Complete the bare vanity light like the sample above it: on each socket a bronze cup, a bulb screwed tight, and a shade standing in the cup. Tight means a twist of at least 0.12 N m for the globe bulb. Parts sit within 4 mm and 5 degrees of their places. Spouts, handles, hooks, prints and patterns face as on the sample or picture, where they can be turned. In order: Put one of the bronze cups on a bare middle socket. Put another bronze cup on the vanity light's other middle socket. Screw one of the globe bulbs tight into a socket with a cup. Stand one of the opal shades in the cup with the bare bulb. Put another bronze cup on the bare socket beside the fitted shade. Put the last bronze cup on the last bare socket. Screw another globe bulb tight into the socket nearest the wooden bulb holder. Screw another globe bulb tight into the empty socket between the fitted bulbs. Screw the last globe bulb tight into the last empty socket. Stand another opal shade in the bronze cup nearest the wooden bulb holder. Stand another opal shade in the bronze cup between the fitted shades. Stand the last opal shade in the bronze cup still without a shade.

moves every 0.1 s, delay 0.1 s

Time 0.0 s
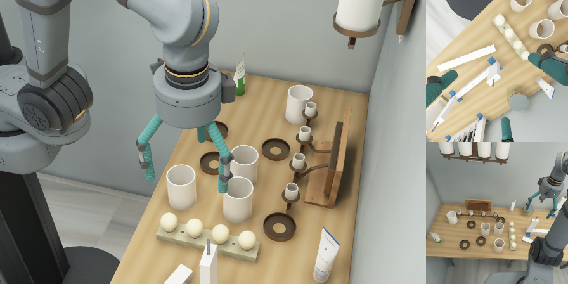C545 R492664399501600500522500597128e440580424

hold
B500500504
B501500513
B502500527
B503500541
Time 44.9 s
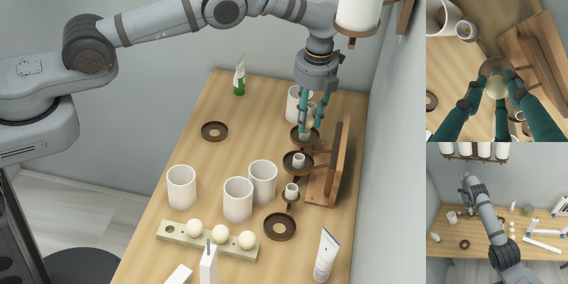C545 R561723495500600500600500492038e506633485

R500500500500541500500
R500500500500553500500
R500500500500555500500
R500499500500556500500
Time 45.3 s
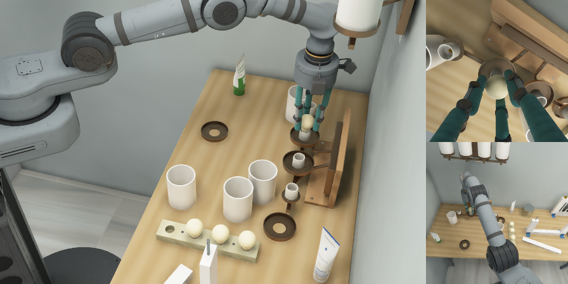C545 R562723495500600500578500438038e505634486

R500499501499559500500
R500500501499561500500
R500500501500560499500
R500500501500543499500
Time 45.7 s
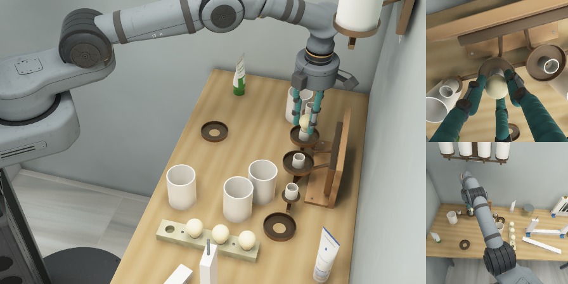C545 R561723495500600500511500401038e505636487

R500500501500521500500
hold
hold
R500500501500505500513
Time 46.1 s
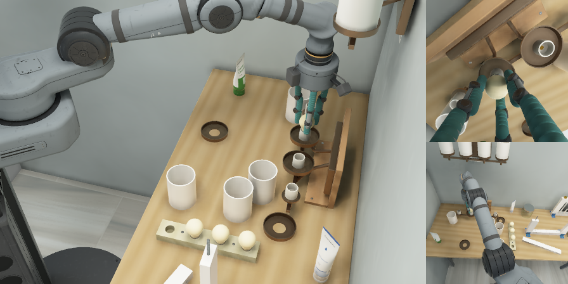C545 R561723495500600500487500401037e504637488

hold
hold
hold
hold
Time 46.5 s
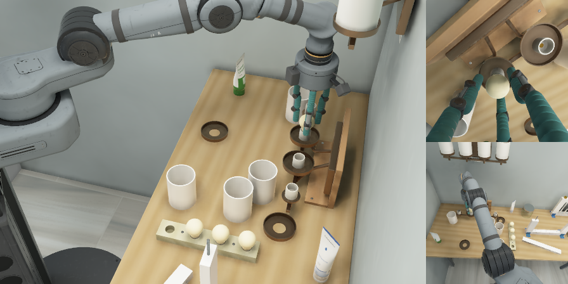C545 R561723495500600500484500401050e504637488

hold
R500496500
R500488500
R500477502500496500500
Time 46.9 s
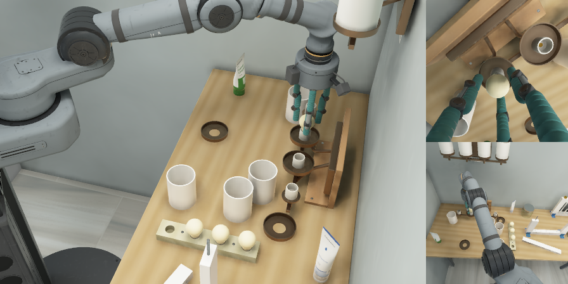C545 R562722495500600500483500401050e504637488

R500466505500487499500
R501464514500476498510
R501478528500462497500
R502496538499453497519
